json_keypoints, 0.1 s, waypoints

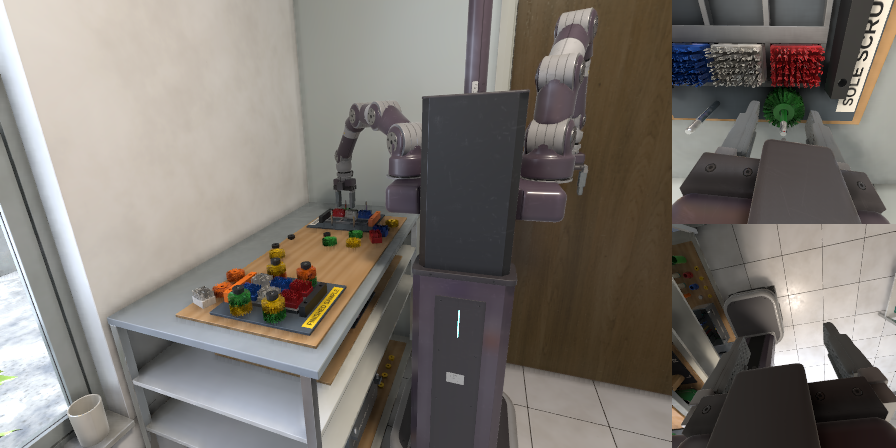R 307 -276 191, 0 0 -100, 0 -100 0, 94. L 431 545 64, 0 -1 -100, 17 99 -1, 60. Base. Camera -1042 -30 494, 87 37 -31, 38 -92 -5
{"right": {"points": [307.3, -275.8, 311.2, 307.0, -218.9, 191.1, 307.0, -332.9, 191.2]}, "left": {"points": [431.7, 546.4, 184.0, 437.9, 584.7, 63.7, 424.5, 506.3, 64.4]}, "base": [0.0, 0.0, 0.000]}

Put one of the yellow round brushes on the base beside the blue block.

{"right": {"points": [306.8, -276.8, 311.0, 306.7, -219.7, 191.0, 306.7, -333.7, 191.0]}, "left": {"points": [426.2, 532.6, 228.7, 432.5, 570.8, 108.4, 419.0, 492.4, 109.1]}, "base": [0.2, -0.1, 0.000]}
